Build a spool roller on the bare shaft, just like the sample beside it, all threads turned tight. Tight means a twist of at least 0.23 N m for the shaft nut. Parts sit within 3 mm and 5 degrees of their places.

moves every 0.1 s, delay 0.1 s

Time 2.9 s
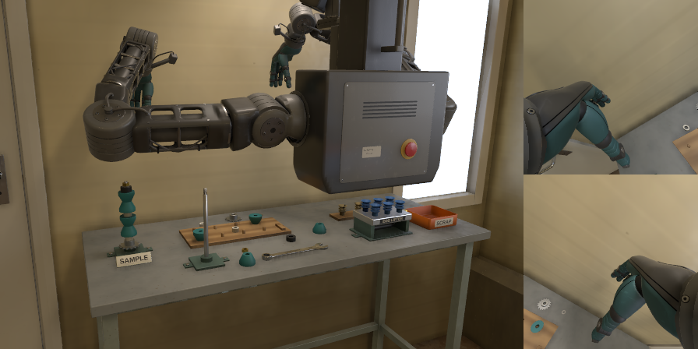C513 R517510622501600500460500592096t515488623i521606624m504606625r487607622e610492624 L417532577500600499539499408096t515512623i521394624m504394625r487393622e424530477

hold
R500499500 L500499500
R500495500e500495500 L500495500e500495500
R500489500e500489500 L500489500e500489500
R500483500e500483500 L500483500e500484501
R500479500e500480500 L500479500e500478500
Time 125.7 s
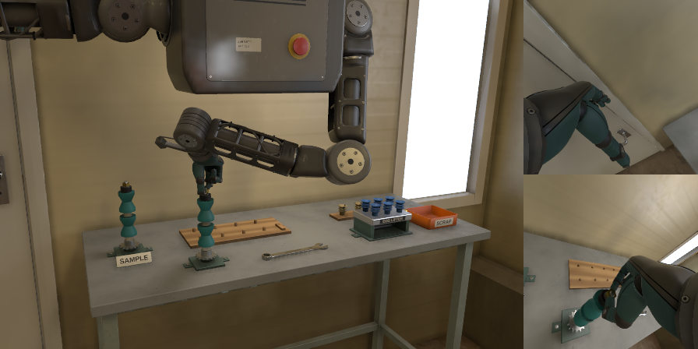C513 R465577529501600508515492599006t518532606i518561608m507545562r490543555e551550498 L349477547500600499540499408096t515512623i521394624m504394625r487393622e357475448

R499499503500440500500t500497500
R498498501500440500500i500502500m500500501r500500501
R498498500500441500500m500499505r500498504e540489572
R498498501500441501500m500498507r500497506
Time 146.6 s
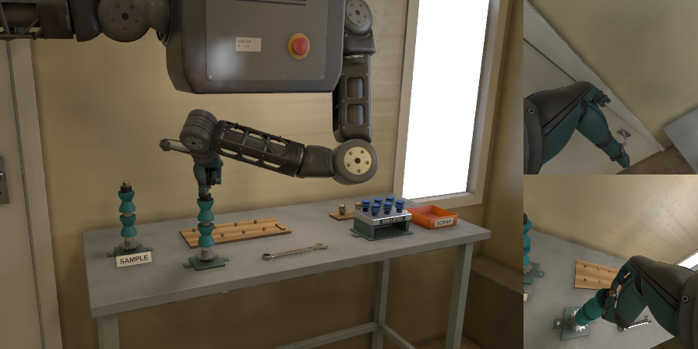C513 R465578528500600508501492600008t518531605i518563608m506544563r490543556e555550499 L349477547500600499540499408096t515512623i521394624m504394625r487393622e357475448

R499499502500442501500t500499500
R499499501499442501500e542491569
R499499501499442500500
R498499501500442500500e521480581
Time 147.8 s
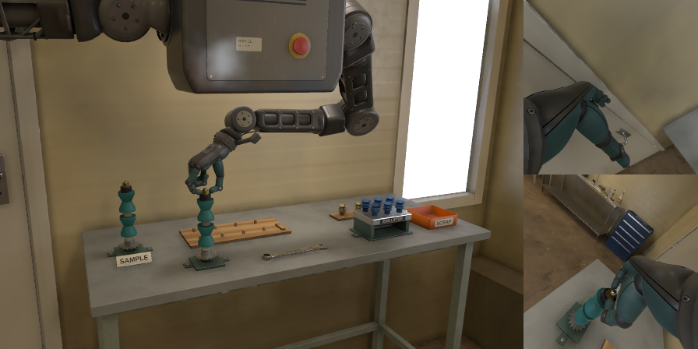C513 R464578529494600495431492428012t517528606i518567608m506543572r490540564e565526580 L349477547500600499540499408096t515512623i521394624m504394625r487393622e357475448

R499499496499442499500r500500501
R499499497499442499500m500500501r500500501
R499499498499441500500r500500501
R500499498500441500500r500500501
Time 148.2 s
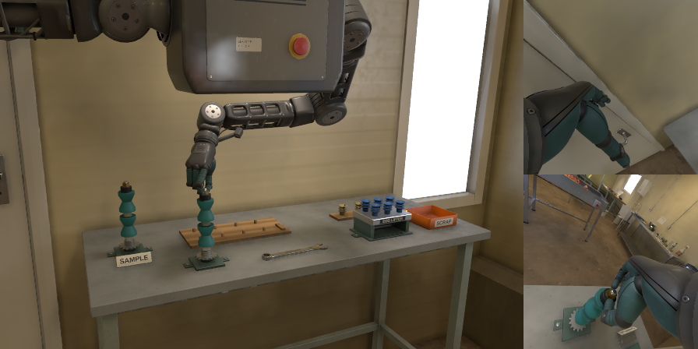C513 R464578528499600492492492401012t517528606i518567608m506543573r490540565e547523585 L349477547500600499540499408096t515512623i521394624m504394625r487393622e357475448

R500499498500441500500e435486495
R500500498500442499500e436481492
R501500498501442499500
R501500499501442500500e457500477
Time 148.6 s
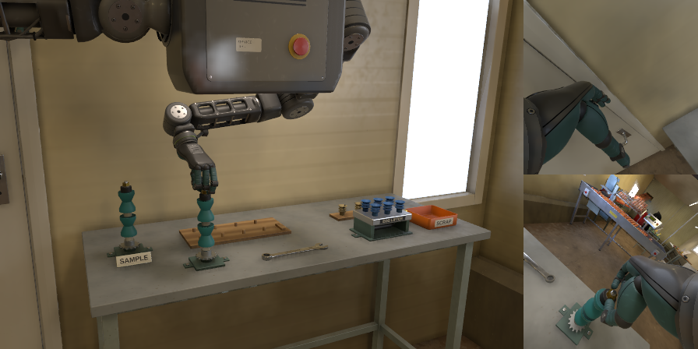C513 R465578528505600493567491426012t517528606i518567608m506543574r490540566e522518583 L349477547500600499540499408096t515512623i521394624m504394625r487393622e357475448

R502500499501443500500e470511472
R502500498500443499500e469497480
R501499499501451500500e469480491
R500499501501471500500
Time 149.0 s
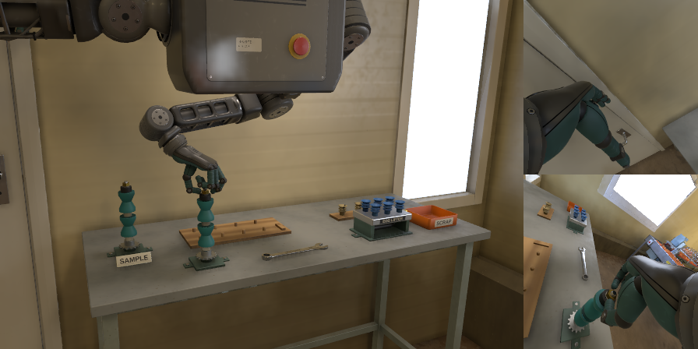C513 R466578527509600499600491497012t517528606i518567608m506543574r490540566e507517575 L349477547500600499540499408096t515512623i521394624m504394625r487393622e357475448

hold
hold
hold
R500500499500497500500t500501500i500498499
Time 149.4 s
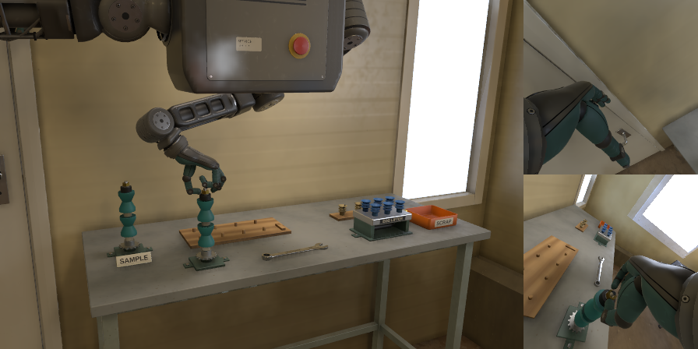C513 R466578528509600502597491522012t517528606i518567608m506543574r490540566e502513574 L349477547500600499540499408096t515512623i521394624m504394625r487393622e357476448

R500500499500494500500t500504499i500495498m500500499r500500499
R500500499500492500500t500502499i500498499m500501500r500499500
R500500500500493500500t501505498i501495498m500500498r500500498e494494500
R500500500500495500500t501499501i500501501m500500501r500500501
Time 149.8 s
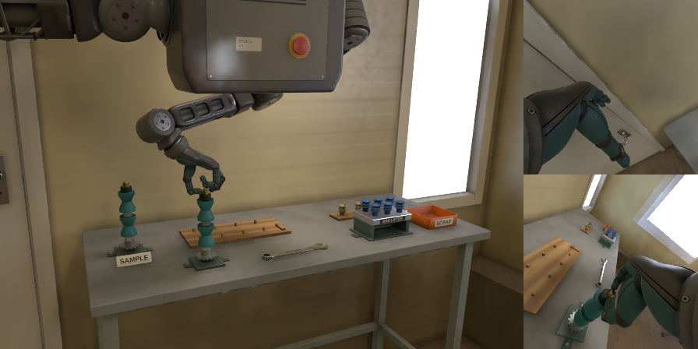C513 R466578527509600502595491530008t517530606i518564607m506543573r490540566e501512574 L349477547500600499540499408096t515512623i521394624m504394625r487393622e357475448

Rt500499501m500500501
R500500500500500500500t500497501
Rt500499500
Rt500505500i500495500
Rt500505500
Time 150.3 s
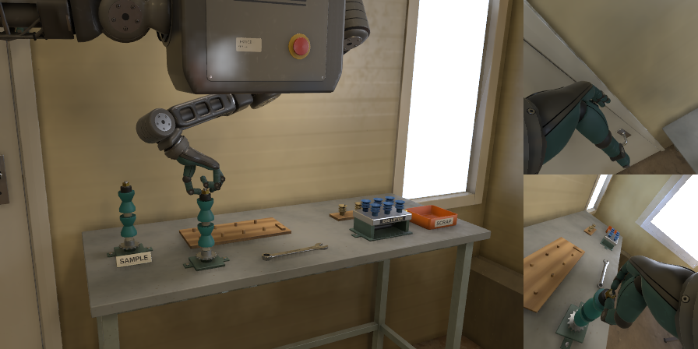C513 R466578527508600503594491533010t518529606i518564608m506543574r490540566e500511574 L349477547500600499540499408096t515512623i521394624m504394625r487393622e357475448

hold
Rt500502498i501497498
Rt501511494i502488493m500500498r500500497
Rt502519489i504481488m500500497
Rt503522487i505480486m500500497r500500497
Rt503523486i505478486m500500497r500500497
